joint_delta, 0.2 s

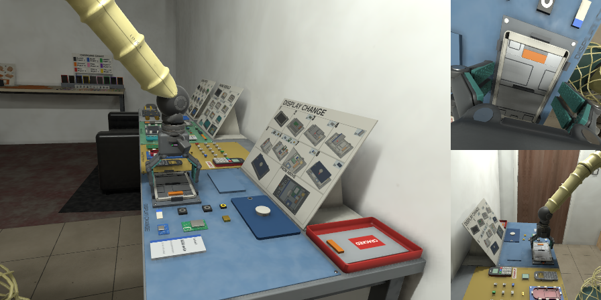R joints 153 -11 22 109 0 -41 111, 647 48 33, 0 1 -100, -100 -7 0, 112. Torso joints 437. Base. Camera 613 -692 354, 23 93 -29, 97 -23 5

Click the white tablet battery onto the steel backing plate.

R506505498502499496497500
